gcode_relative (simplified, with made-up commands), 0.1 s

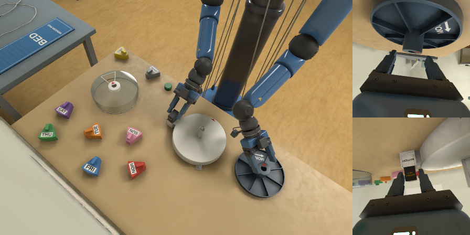R 462 -230 860, 74 -26 -62, 32 95 0, 40. L 565 159 875, 52 64 -57, -78 63 0, 76. Base. Camera 966 -112 1677, -51 -11 -85, -32 95 7

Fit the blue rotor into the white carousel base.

T1 G91 G1 X-0.3 Y0.1 Z0.0
T2 G91 G1 X2.3 Y2.9 Z-7.7
